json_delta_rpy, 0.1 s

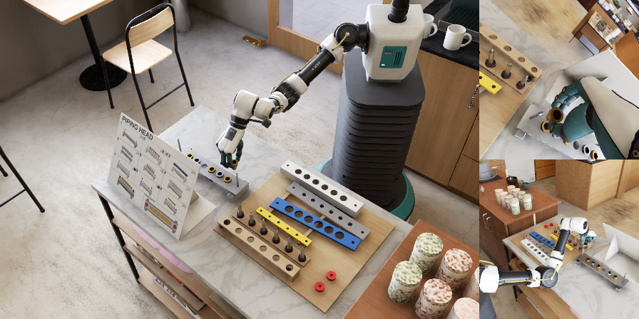R 558 -579 967, -1 0 -100, 84 -54 -1, 22, tips 15 26 125, 24 62 126, 6 63 125, -10 43 56, -22 42 51. Base. Camera 1661 -369 2160, -68 -12 -73, -11 99 -6

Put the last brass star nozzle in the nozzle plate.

{"arm": {"position": {"x": -11.0, "y": -17.7, "z": -7.5}, "rotation": {"roll": 0.0, "pitch": 0.1, "yaw": -0.2}, "grip": 0.07}}
